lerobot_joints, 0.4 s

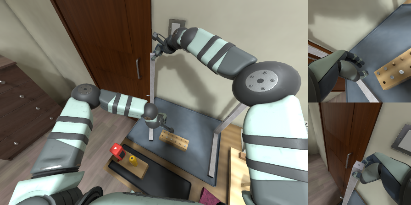R joints 129 -1 47 51 18 -29 6, 678 68 452, 6 59 -80, 99 6 11, 7, tips 12 29 103, 12 61 104, 5 38 53, -8 36 47. L joints 102 15 70 112 60 32 -8, 466 -18 133, -2 -11 -99, -97 23 -1, 18, tips 13 -24 104, 20 -55 105, 5 -55 105, -8 -34 55. Torso joints 708. Base. Head 6 48. Camera 133 7 700, 67 7 -74, 10 -100 0
{"right_j1.pos": 129.2, "right_j2.pos": -0.7, "right_j3.pos": 46.6, "right_j4.pos": 51.0, "right_j5.pos": 18.2, "right_j6.pos": -29.3, "right_j7.pos": 5.8, "right_grip.pos": 9, "right_thumb_x.pos": 12.2, "right_thumb_y.pos": 29.3, "right_thumb_z.pos": 102.7, "right_index_x.pos": 11.9, "right_index_y.pos": 60.7, "right_index_z.pos": 104.4, "right_middle_x.pos": 5.4, "right_middle_y.pos": 38.0, "right_middle_z.pos": 52.8, "right_ring_x.pos": -8.2, "right_ring_y.pos": 36.4, "right_ring_z.pos": 46.5, "left_j1.pos": 101.7, "left_j2.pos": 14.5, "left_j3.pos": 70.3, "left_j4.pos": 112.0, "left_j5.pos": 59.5, "left_j6.pos": 32.3, "left_j7.pos": -7.5, "left_grip.pos": 23, "left_thumb_x.pos": 13.0, "left_thumb_y.pos": -24.0, "left_thumb_z.pos": 104.3, "left_index_x.pos": 19.5, "left_index_y.pos": -54.7, "left_index_z.pos": 105.5, "left_middle_x.pos": 5.5, "left_middle_y.pos": -55.0, "left_middle_z.pos": 105.2, "left_ring_x.pos": -8.5, "left_ring_y.pos": -33.7, "left_ring_z.pos": 55.2, "t1.pos": 708.0, "forward.pos": 0.0, "left.pos": 0.0, "turn_left.pos": 0.0, "pan.pos": 5.6, "tilt.pos": 47.8}

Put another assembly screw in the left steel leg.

{"right_j1.pos": 129.0, "right_j2.pos": -0.7, "right_j3.pos": 46.6, "right_j4.pos": 51.0, "right_j5.pos": 18.0, "right_j6.pos": -29.0, "right_j7.pos": 5.7, "right_grip.pos": 0, "right_thumb_x.pos": 14.6, "right_thumb_y.pos": 62.3, "right_thumb_z.pos": 83.8, "right_index_x.pos": 24.8, "right_index_y.pos": 8.0, "right_index_z.pos": 64.6, "right_middle_x.pos": 5.4, "right_middle_y.pos": 37.9, "right_middle_z.pos": 52.8, "right_ring_x.pos": -8.2, "right_ring_y.pos": 35.9, "right_ring_z.pos": 46.9, "left_j1.pos": 98.3, "left_j2.pos": 5.8, "left_j3.pos": 65.9, "left_j4.pos": 106.8, "left_j5.pos": 61.5, "left_j6.pos": 35.5, "left_j7.pos": -6.1, "left_grip.pos": 23, "left_thumb_x.pos": 12.9, "left_thumb_y.pos": -24.6, "left_thumb_z.pos": 104.3, "left_index_x.pos": 19.5, "left_index_y.pos": -54.6, "left_index_z.pos": 105.5, "left_middle_x.pos": 5.4, "left_middle_y.pos": -55.1, "left_middle_z.pos": 105.2, "left_ring_x.pos": -8.5, "left_ring_y.pos": -33.7, "left_ring_z.pos": 55.3, "t1.pos": 707.9, "forward.pos": -0.1, "left.pos": 0.1, "turn_left.pos": 0.0, "pan.pos": 5.5, "tilt.pos": 47.8}
